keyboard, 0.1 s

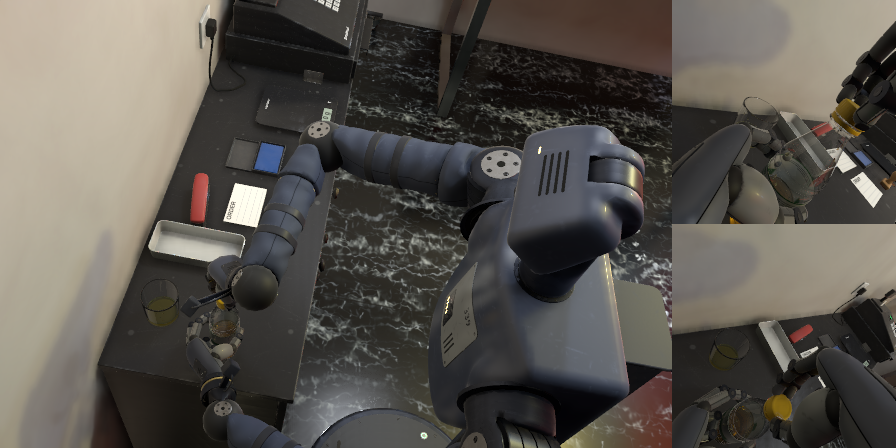R -72 1060 597, -1 100 1, -44 -1 90, 22, tips 11 27 124, 25 62 125, 7 67 125, -10 43 56, -22 41 51. L -71 1179 598, 37 35 86, 92 0 -39, 52, tips 15 -12 124, 24 -78 125, 7 -80 125, -10 -43 56, -22 -42 51. Camera 1281, 11 80 60, 99 -14 0

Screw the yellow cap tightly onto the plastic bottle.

R> e1 x15 L> x15
